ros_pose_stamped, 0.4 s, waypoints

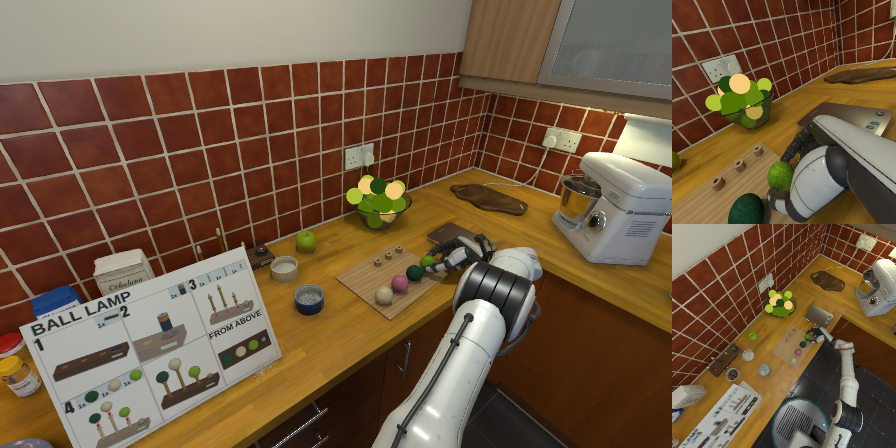R 417 -701 956, 68 41 -61, 51 -86 0, 26, tips 22 34 176, 22 100 178, 9 62 101, -14 57 90, -30 55 81. Base. Head -42 32. Camera 7 93 1631, 63 -57 -53, -67 -74 0
pose: {position: {x: 0.4169, y: -0.7011, z: 0.9557}, orientation: {x: -0.866, y: -0.239, z: -0.424, w: 0.118}}
gripper: {position: 0.0259}
thumb: {thumb_x: 0.0219, thumb_y: 0.0338, thumb_z: 0.1764}
index: {index_x: 0.0219, index_y: 0.1000, index_z: 0.1777}
middle: {middle_x: 0.0088, middle_y: 0.0618, middle_z: 0.1008}
ring: {ring_x: -0.0137, ring_y: 0.0573, ring_z: 0.0899}
little: {little_x: -0.0296, little_y: 0.0553, little_z: 0.0812}
base: {forward: 0.0000, left: 0.0000, turn_left: 0.000}
head: {pan: -0.732, tilt: 0.560}

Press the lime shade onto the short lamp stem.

pose: {position: {x: 0.4291, y: -0.6997, z: 0.9793}, orientation: {x: -0.865, y: -0.241, z: -0.424, w: 0.119}}
gripper: {position: 0.0109}
thumb: {thumb_x: 0.0228, thumb_y: 0.0554, thumb_z: 0.1714}
index: {index_x: 0.0238, index_y: 0.0802, index_z: 0.1727}
middle: {middle_x: 0.0088, middle_y: 0.0619, middle_z: 0.0941}
ring: {ring_x: -0.0141, ring_y: 0.0583, ring_z: 0.0834}
little: {little_x: -0.0295, little_y: 0.0572, little_z: 0.0757}
